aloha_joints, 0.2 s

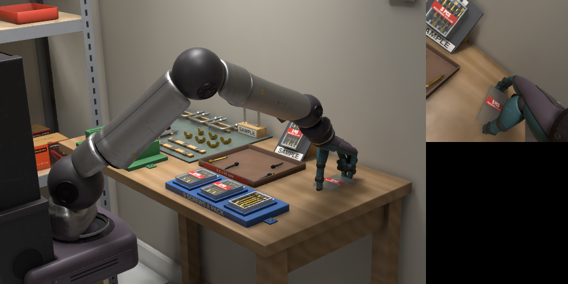R joints 49 50 47 81 -44 28 9, 672 -168 13, 2 -1 -100, 100 -2 2, 84, tips 15 -5 124, 24 94 125, 6 94 125, -10 40 63, -21 39 57. Torso joints 482. Base. Camera -537 -1192 653, 60 74 -32, 77 -64 -4
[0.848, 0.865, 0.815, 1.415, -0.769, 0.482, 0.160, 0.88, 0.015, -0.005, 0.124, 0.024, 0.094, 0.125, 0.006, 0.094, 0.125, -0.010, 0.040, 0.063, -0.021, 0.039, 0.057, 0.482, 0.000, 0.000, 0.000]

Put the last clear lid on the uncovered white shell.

[0.852, 0.862, 0.820, 1.413, -0.764, 0.489, 0.155, 0.72, 0.015, 0.010, 0.126, 0.023, 0.087, 0.126, 0.006, 0.088, 0.125, -0.010, 0.040, 0.060, -0.020, 0.039, 0.055, 0.482, 0.000, 0.000, 0.000]
